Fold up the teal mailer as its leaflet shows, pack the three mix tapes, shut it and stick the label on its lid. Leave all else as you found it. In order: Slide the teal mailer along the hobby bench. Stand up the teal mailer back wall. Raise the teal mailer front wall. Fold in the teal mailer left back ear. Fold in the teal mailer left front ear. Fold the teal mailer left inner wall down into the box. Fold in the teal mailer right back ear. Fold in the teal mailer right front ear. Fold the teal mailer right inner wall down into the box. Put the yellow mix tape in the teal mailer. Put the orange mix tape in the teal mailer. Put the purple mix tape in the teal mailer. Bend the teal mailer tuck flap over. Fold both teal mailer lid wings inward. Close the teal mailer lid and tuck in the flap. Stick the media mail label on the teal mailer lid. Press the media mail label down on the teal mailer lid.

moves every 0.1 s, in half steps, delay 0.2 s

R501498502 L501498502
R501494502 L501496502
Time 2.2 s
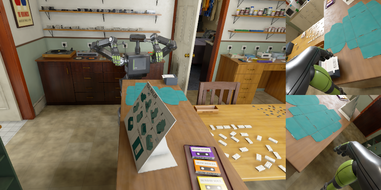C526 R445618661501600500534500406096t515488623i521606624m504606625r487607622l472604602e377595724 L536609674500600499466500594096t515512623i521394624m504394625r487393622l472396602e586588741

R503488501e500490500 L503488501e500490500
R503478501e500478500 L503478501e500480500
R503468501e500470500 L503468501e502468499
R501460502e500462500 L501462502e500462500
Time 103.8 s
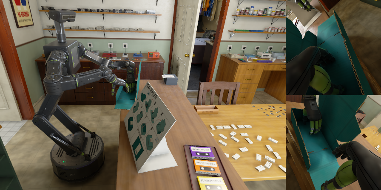C526 R464633529496599516576493564095t515492624i521601625m504602626r488603622l472601604e387592461 L477659597501600499490501599067t515495625i521413626m504412625r487412622l473411609e416623662

Lt500491500i500503500m500502500
Ri500501500 Lt501484500i500506500m500504500
Lt500485500
R502500503 Lt500488500m500502500
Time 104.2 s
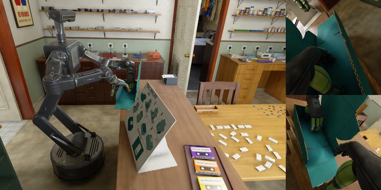C526 R464633528496599516575493566096t515488623i521605624m504607626r488607622l472604602e387592461 L477659597501600499490501599067t515495625i521413626m504413625r487412622l473411609e416623661

R503500505 Lt500493500i499503500
Lt500497500i499502500m500499500
Lt500499500i499501500
Lt500501500i499500500
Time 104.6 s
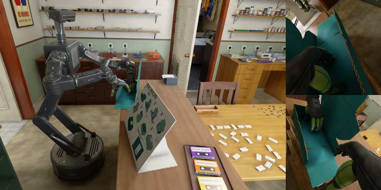C526 R464633528496599516575493566096t515487623i521606624m504607626r488607622l472604602e388592461 L477659597501600500489500599060t515489625i521414626m504414625r487412622l473411609e416623661

Lt500502500
Rm500499500 Lm500498500
Ri498500500m500482499r500492501l500498501
Ri496500500m500455487r500464496l501482506
Ri495500500m501444463r501438471l505450499
Rm502461455r502448451l507438473
Ri498500500m502483468r502473451l505459454
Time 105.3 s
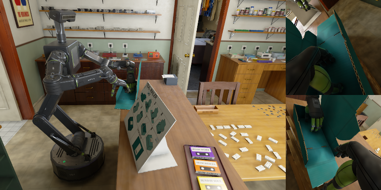C526 R464633528496599516575493566087t515487623i518606624m504572618r488581621l473592607e388592461 L477659596501600500490500599061t515490625i521414625m504413625r487412622l473411609e416623661

Rm501496488r501495473l501485462
Rm500498493l500500485
Rr500500498l501500498
R520504498499498498500r500500499l501500498 Lt500502500i500499500
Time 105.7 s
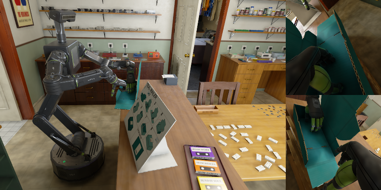C526 R464633528496599516575493566072t515487623i516605624m506544579r490540568l478538564e388592461 L477659596501600500490500599061t515490625i521414625m504413625r487412622l473411609e416623661

R557514490499494498500r500500499 Lt500503500
R582524489500490500500r500500499e559528533
R585534491498490501500l500500498
R575546498497494499500
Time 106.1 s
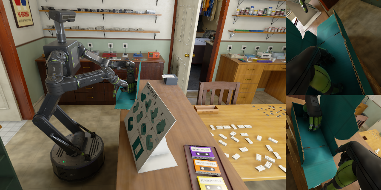C526 R472635526496599515573492568072t515487623i515606624m506543574r490540567l479538562e395596465 L477659597501600500489500599061t515490624i521414625m504413625r487412622l473411609e416623661

R562560507 Lt500503500
R542558524
R522538545
R492516546498498497500
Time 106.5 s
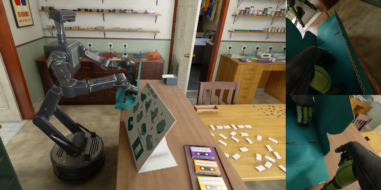C526 R487647526495599515570493571072t515487623i515606624m506543574r490540566l479538560e406603474 L477659596501600500489500599062t515490624i522414625m504413625r487412622l473411609e416623661

R461504528498496492500l500501500
R442500516496492489500
R440500521494490485500
R449502535493490483500
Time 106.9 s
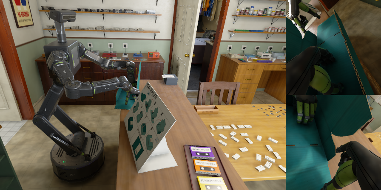C526 R485650533497599513569492572072t515487623i515606624m506543574r490540566l479539560e405605474 L477659597500600500490500599062t515490624i522414625m504413625r487412622l473411609e416623661

R458502548492490482500
R472504558490492478500
R486504564490494476500
R507502563491494477500i501500500
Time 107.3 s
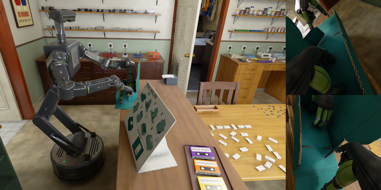C526 R474651541511599507562488578072t515487623i515606624m506543574r490540566l478539560e399604470 L477659596501600500489500599062t515490624i522414625m504413625r487412622l473411609e416623661

R526500556493496481500
R542500547495498484500e537518536
R552500541496498489500i501503499
R543500530
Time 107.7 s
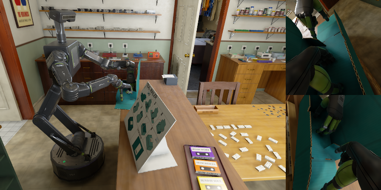C526 R477652552524597501558484580071t515487623i515603624m506543574r490540566l478539560e403609474 L477659596501600500489500599062t515490624i522414625m504413625r487412622l473411609e416623661

R520498514500500496500i500503499
R494498494500502500500i499506498
R469498474501502506500i498507497
R452494461504502511500i498505498
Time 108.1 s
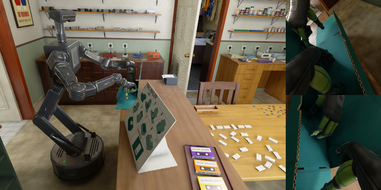C526 R485652558530595500556482581070t515487623i517602625m506543574r490540566l478539560e409611479 L477659597501600500489500599062t515490624i521414625m504413625r487412622l473411609e416623661

R449488456505502513500
R459472454504502514500i499501499
R478450455505502516500i500497501
R486434460505500516500
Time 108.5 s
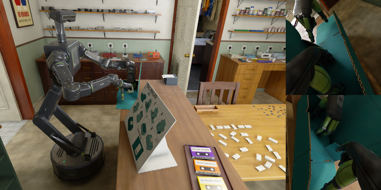C526 R475650549522597503558485580074t515487623i515609622m506543574r490540566l478539560e401605471 L477659597501600500489500599062t515490624i521414625m504413625r487412622l473411609e416623661

R476434468503494512500
R457450470501486509500
R436476466501476509500
R422492462502470508500
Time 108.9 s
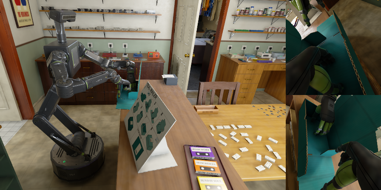C526 R469638541513599506557488581073t515487623i515606623m506543574r490540566l478539560e396597465 L477659597501600500489500599062t515490624i521414625m504413625r487412622l473411609e416623661

R418498463502470508500
R429510470501474506500
R448534482500480504500
R469558495500488504500
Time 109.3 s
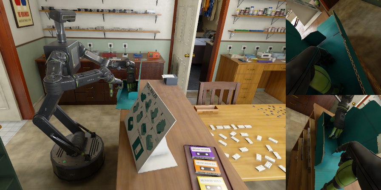C526 R453636533507599509540489591072t515487623i515606623m506543574r490540566l478539560e383590459 L477659597501600500489500599062t515490624i521414625m504413625r487412622l473411609e416623661

R486574504
R509562511
R538530513
R558506515
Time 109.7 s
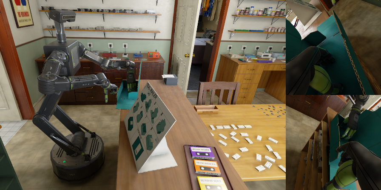C526 R447647532504599510534489593072t515487623i515606623m506543574r490540566l478539560e382591459 L477659597501600500489500599062t515490624i521414625m504413625r487412622l473411609e416623661

R562498519e550528526
R558498528e552524530
R550498542
R536498553
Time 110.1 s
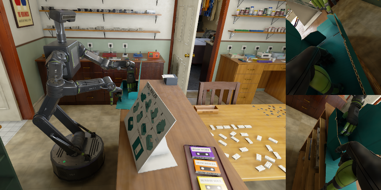C526 R459651535504599510534489594072t515487623i516605624m506543574r490540566l478539560e393600465 L477659597501600500489500599062t515490624i520414625m504413625r487412622l473411609e416623661

R521498560
R501498560
R482498560
R465498555
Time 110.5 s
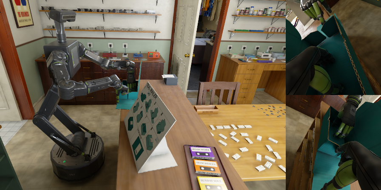C526 R466651546503599510534489594072t515487623i515605624m506543574r490540566l478539560e402604471 L477659597501600500489500599062t515490624i521414625m504413625r487412622l473411609e416623661

R455500550i501502499
R461500537i501501499
R479500519i501500500
R502498496i501498501
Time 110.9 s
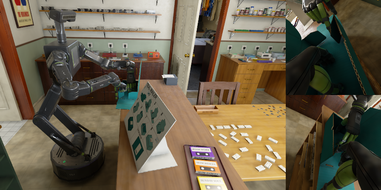C526 R459651557504599510534489593072t515487623i515605623m506543574r490540566l478539560e403606472 L477659597501600500489500599062t515490624i521414625m504413625r487412622l473411609e416623661

R524498474i501496501
R538498462i501495502
R540496458
R531486454i500501500
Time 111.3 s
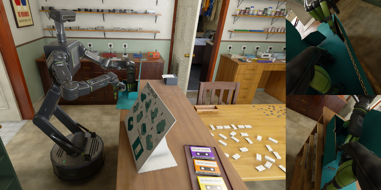C526 R461651555504599510534489593071t515487623i515602624m506543574r490540566l478539560e403605472 L477659597501600500489500599062t515490624i521414625m504413625r487412622l473411609e416623661

R517466450i499504499
R504444456
R497424472i500503499
R496432489e498470489
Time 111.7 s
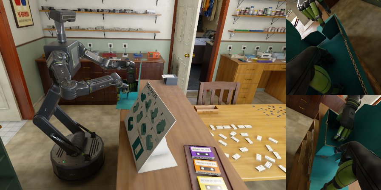C526 R467646544504599510534489593071t515487623i515604624m506543574r490540566l478539560e400602469 L477659597501600500489500599062t515490624i521414625m504413625r487412622l473411609e416623661

R499464498
R498492501498500501500
R499500503
hold
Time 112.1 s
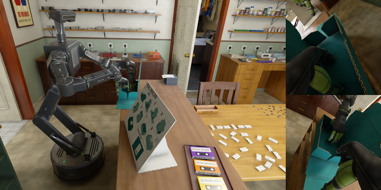C526 R466636541504599510534489594071t515487623i515603625m506543574r490540566l478539560e400598468 L477659597501600500489500599062t515490624i521414625m504413625r487412622l473411609e416623661

hold
hold
R498498504
hold
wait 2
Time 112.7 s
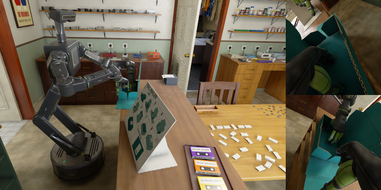C526 R466636542504599510534490594071t515487623i515603625m506543574r490540566l478539560e400598468 L477659597501600500489500599062t515490624i521414625m504413625r487412622l473411609e416623661

Rm500500501
Ri502503499m500501511r500499505l501499501
Ri504503499m499509531r499502525l502496512
Ri505503499m498538546r497527550l499509537
Rm498559537r497560548l493541546
Rm499552517r499558527l491562529
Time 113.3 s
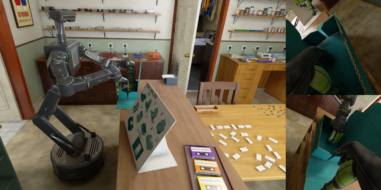C526 R466636542504599510534490594071t515487623i517603625m506544588r490538575l479537564e400598468 L477659597501600500489500599062t515490624i521414625m504413625r487412622l473411609e416623661

Ri501504499m500525502r500534506l495550506
Rm500509499r501515498l499525494
Rr500509498l500511495
R495498496502508503500l500506497
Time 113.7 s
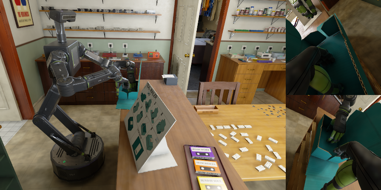C526 R466636542504599510534490594096t515487623i521603625m504603625r488599623l472596606e400598468 L477659597501600500489500599062t515490624i521414625m504413625r487412622l473411609e416623661

R487498487503520510500l500504498
R482500481504528514500r500501500
R479500480505532516500
R479500480505532516500
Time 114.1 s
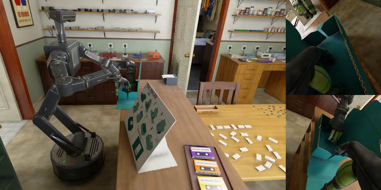C526 R465636540501599511540490591096t515487623i521605624m504606625r488607621l472604603e398597467 L477659597501600500489500599062t515490624i521414625m504413625r487412622l473411609e416623661

R480498482503532517500
R481498483503532517500
R481498483505532516500
R481498483505532516500
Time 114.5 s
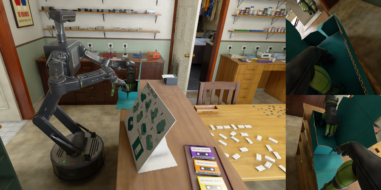C526 R459636535491598516564494576096t515487623i521605624m504606625r488607621l472604602e390593462 L477659597501600500489500599062t515490624i521414625m504413625r487412622l473411609e416623661

R484498484505530516500
R484500484505530516500
R483502482506532515500
R483508480510532513500
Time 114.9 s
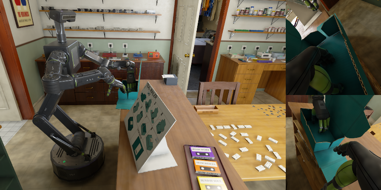C526 R456636532485596521579499561096t515487623i521605624m504606625r488607621l472604602e386590460 L477659597501600500489500599062t515490624i521414625m504413625r487412622l473411609e416623661

R482514478512532512500
R482516478512532512500
R483516480512532509500
R485516479512532509500
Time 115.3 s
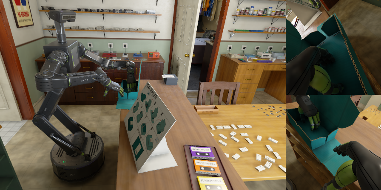C526 R452638527481592534592505538096t515487623i521605624m504606625r488607621l472604602e377585457 L477659597501600500489500599062t515490624i521414625m504413625r487412622l473411609e416623661

R485516479512532509500
R486516480512530509500
R486514480513530511500
R488514479512532512500
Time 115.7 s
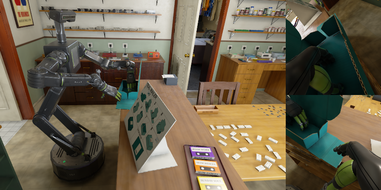C526 R449642523485587547598509515096t515487623i521605624m504606625r488607621l472604602e370580456 L477659597501600500489500599062t515490624i521414625m504413625r487412622l473411609e416623661

R488514479511532510500
R488524484514530508500
R485544490520528507500
R487560494519524505500
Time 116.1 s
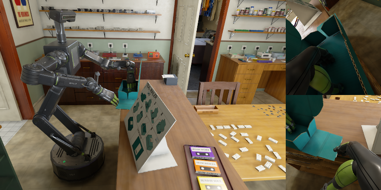C526 R446645518491581558598516493096t515487623i521605624m504606625r488607621l472604602e365575456 L477659597501600500489500599062t515490624i521414625m504413625r487412622l473411609e416623661

R494568497513518502500
R500566507507510500500
R507558517504504500500
R514538531
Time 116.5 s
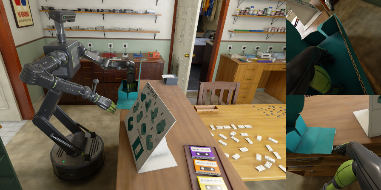C526 R445656517498574567596520480096t515487623i521605624m504606625r488607621l472604602e367577456 L477659597501600500489500599062t515490624i521414625m504413625r487412622l473411609e416623661

R517516545
R516488544
R507460528498496497500
R500444519498492492500t500503501i500498500m500498500r500498500l500499501
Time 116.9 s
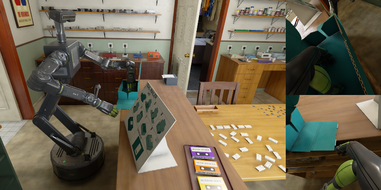C526 R448665524499572569596521479096t515487623i521606624m504606625r488607621l472604602e374587457 L477659597501600500489500599062t515490624i521414625m504413625r487412622l473411609e416623661

R500442519496490489500t500508502i500496501m500497500
R500444523495488487500t500517504i500492503m500494501r500496500l500498501
R499446526494486485500t501529504i500486503m500490501
R503456524491482484500t500517503i500492502m500493501r500497500l500498501
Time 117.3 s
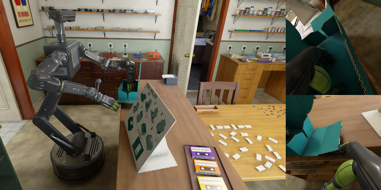C526 R448654528500574567598514484094t515493624i520600626m504604625r488605621l472603603e371583456 L477659597501600500489500599062t515490624i521414625m504413625r487412622l473411609e416623661

R511470514489476486500t500488497i501505498m500502499
R517480509489470486500t500483497i501509498m500502499r500497500l500498501
R519482505489466486500t500493499i501504499m500500499
R521484504489466486500t500512501i500496500m500494500r500497500l500498501
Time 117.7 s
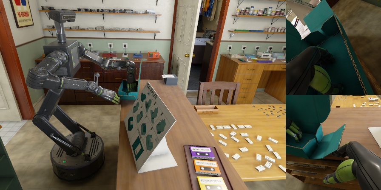C526 R450646532498579562600503499078t515503627i520595627m504598625r488602621l472601604e372583456 L477659597501600500489500599062t515490624i521414625m504413625r487412622l473411609e416623661

R522482506488466484500t501526502i500488502m500492501
R522482506488466484500t501524500i500489501m500492500r500497500l500498501
R522482506488466484500t501519498i500490500m500493500
R523484507488466484500t500508498i500495499r500497500l501497501
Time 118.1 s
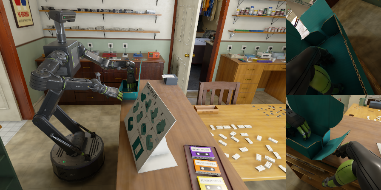C526 R454643532493584554597493524060t516516627i520589628m504592625r488598621l472599605e376586457 L477659597501600500489500599062t515490624i521414625m504413625r487412622l473411609e416623661

R522488510490468483500t499486498i501501498m500494500r500486500l501490504e528516509
R523490515493468483500t499475499i501509497m500503500r500494500l500496502e531512510
R522492517493468481500t499476499i501514497m500507500r500501500l500498501e529516511
R522492517495468480500t500488499i501510497m500506500r500504500
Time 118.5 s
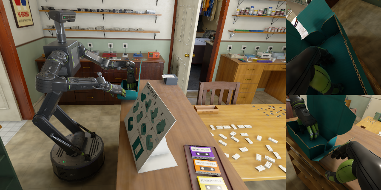C526 R458640533491588546588485545044t516525625i520581627m504586625r488592621l472595607e380589458 L477659597501600500489500599062t515490624i521414625m504413625r487412622l473411609e416623661

R522492517495468480500i501507498m500502500
R525492518493468481500t500501500i500501499m500498500r500498500l500499500
R525492518493468481500
R524492521495468480500t500503500i500494502m500499500r500497500l500498501
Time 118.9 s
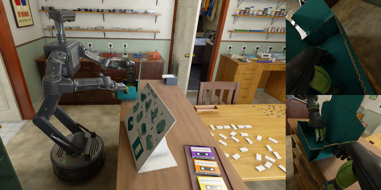C526 R463639536494591541572476565075t515503624i521593624m504592625r488592621l472592608e387593461 L477659597501600500489500599062t515490624i521414625m504413625r487412622l473411609e416623661

R522494526498470478500t500511500i500490502m500498500
R521496532503470477500t501520499i500486501m500495500r500497500l500497501
R521500536503470477500t501530496i499483499m500491499
R520500537506470478500t500494500i500503500m500498500r500498500
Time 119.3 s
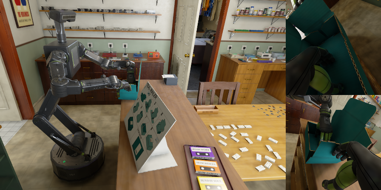C526 R470637540500593537548467582062t515510625i521585625m504588625r488589621l472591609e397599466 L477659597501600500489500599062t515490624i521414625m504413625r487412622l473411609e416623661

R517500536508470482500
R513500534509470483500
R513502534510470485500m500503500
R509504527507478489500m500503500
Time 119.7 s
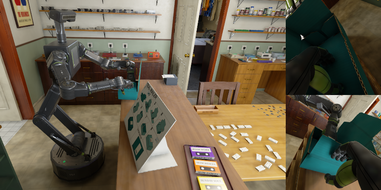C526 R474638548505590543523458588057t515512625i521584625m504584625r488587621l472588609e404606473 L477659597501600500489500599062t515490624i521414625m504413625r487412622l473411609e416623661

R503502517i500504500
R501498509500498500500
R499498505i500506500
Ri500507500
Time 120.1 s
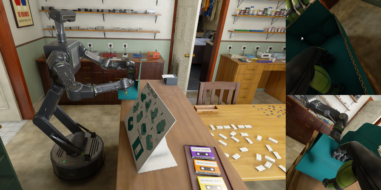C526 R476638552505588547508453588060t515508625i521581625m504585625r488586621l472588609e408609477 L477659597501600500489500599062t515491624i521414625m504413625r487412622l473411609e416623661

R498506513i500508500
R499520531494502501500e511502510
R500526544485502502500i500508500m501502501e521494516
R500524544472500503500i500508500m501500500
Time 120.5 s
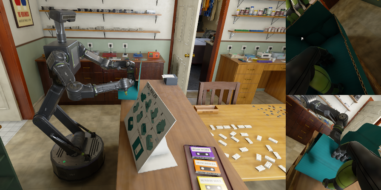C526 R476639553505588547508453588062t515508625i521583625m504586625r488586621l472588609e409609478 L477659597501600500489500599062t515491624i521414625m504413625r487412622l473411609e416623661

R500522535462500502500t500503500i500497500r500499500l500499500
R501522525460502503500t500510500i500490500m500498500
R499516514470502501500t501519499i500485500m499496500
R499506505486500499500t500498500i500499500m499499501
